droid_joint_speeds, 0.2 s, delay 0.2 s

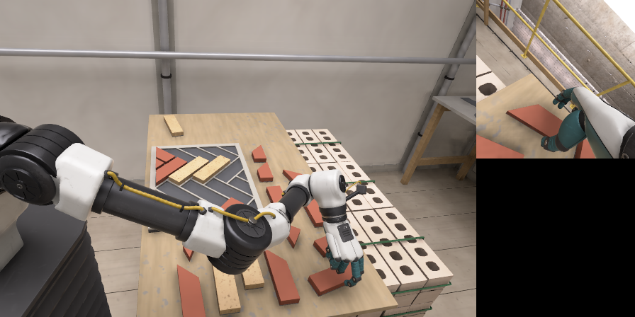R joints -1 67 64 39 -101 124, 199 -757 953, 0 0 -100, -85 -53 0, 68, tips 15 5 125, 24 89 126, 6 87 126, -10 40 66, -21 39 59. Torso joints 424. Base. Camera -340 -507 1616, 82 6 -57, 13 -99 8

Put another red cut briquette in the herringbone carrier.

[0.08, -0.14, -0.12, -0.18, 0.09, -0.03, 0.40, -0.005, 0.009, 0.000, 0.000, -0.008, 0.000, 0.000, -0.012, 0.000, 0.000, 0.000, 0.000, 0.000, 0.000, 0.000, 0.000, 0.000, 0.000, 0.00]
